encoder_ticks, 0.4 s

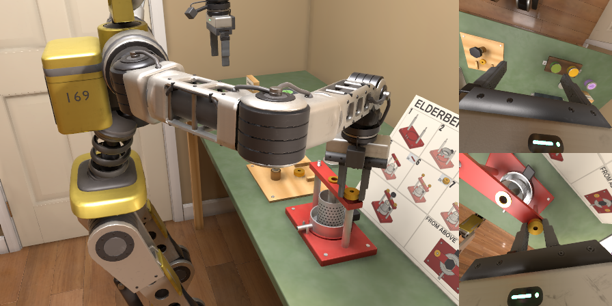R joints 95 66 -101 105 90 -83 165, 424 -325 955, 0 0 -100, 80 -60 0, 28. L joints -21 122 37 129 121 -80 52, 314 254 1095, 0 0 -100, 0 100 0, 110. Torso joints 436. Base. Camera 6 -936 1417, 24 85 -46, 96 -28 -3
3131,2803,896,3243,3076,1103,3928,28,1809,3436,2465,3513,3420,1132,2642,110,436,0,0,2048

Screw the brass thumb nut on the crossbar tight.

3131,2803,896,3243,3076,1103,3928,43,1809,3436,2465,3513,3420,1132,2642,110,436,0,0,2048
